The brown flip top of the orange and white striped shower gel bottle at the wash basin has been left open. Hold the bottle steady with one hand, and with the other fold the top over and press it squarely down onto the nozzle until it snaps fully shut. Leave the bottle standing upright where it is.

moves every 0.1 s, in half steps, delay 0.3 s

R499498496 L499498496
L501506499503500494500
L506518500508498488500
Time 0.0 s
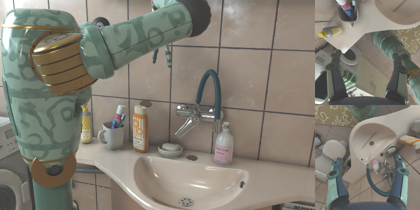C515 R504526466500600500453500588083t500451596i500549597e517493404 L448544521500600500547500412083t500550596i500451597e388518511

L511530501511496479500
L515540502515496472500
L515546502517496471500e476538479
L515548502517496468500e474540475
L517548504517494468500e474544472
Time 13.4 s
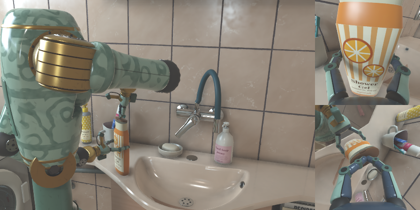C515 R467579496476591533476462589000t500494596i500502597e504529426 L467608497576500565565500424073t500541597i500458597e398576428

hold
hold
R499496496
hold
Rt500503498
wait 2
R499502499
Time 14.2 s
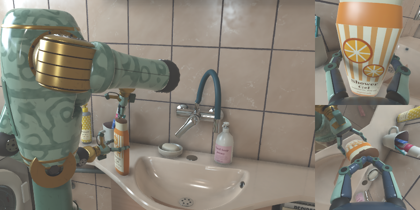C515 R467579496476591533476462589000t500494595i500502596e504529426 L467608497576500565565500424073t500541597i500458597e398576428

R499508499i500496498
R499514499
R499514499
R500514497
Rt500513492i500477482
R499510499t500522482i500466462
Rt500525476i500464452
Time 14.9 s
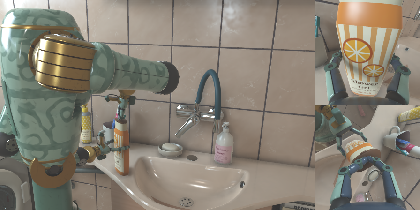C515 R467581496475591533476462589000t500496594i500503596e504531426 L467608497576500565565500424073t500541597i500457597e398576428

Rt500523478i500464454
Rt500522480
Rt500494505i500499502
Ri500498502
Rt500495504
R499506499t500489503i500509500
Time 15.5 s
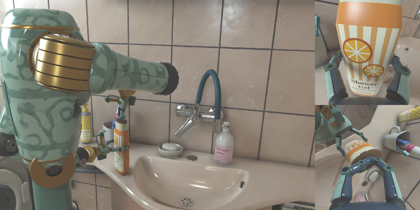C515 R467582496475591533476461589000t500501591i500504595e504531426 L467608497576500565565500424073t500541597i500458597e398576428

R497494497t500473502i500524499
R497480494t500456500i500539496 L499498501
R498470489t500443493i500540498 L502488511500498500500
R498466483t500450488i500527499 L507478526500494500500
R497462479t500485498i500512500 L515480546501492499500
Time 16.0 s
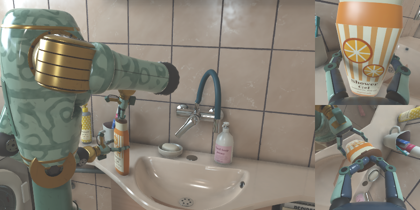C515 R467581496475591533476461589007t500494594i500512597e504531426 L468608497576500565565500424073t500541597i500458597e398576428

R497462470t500506505 L520488560501490501500
R496464463t500513508 L524492570500488500500
R498468459 L526494579500488500500
R496470455 L527496583500486500500
R497468452 L527496583500486500500
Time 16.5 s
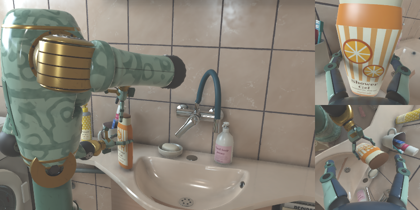C515 R466572491476591533476462589083t500442592i500550596e508526423 L471605507572500569569500428073t500541597i500458597e402579433

R495468450t500501501e522474474 L526496579500486500500
R495472453 L523496573501488501500
R497482470 L521498565500490500500
L519500556500490500500
L514506542500492500500
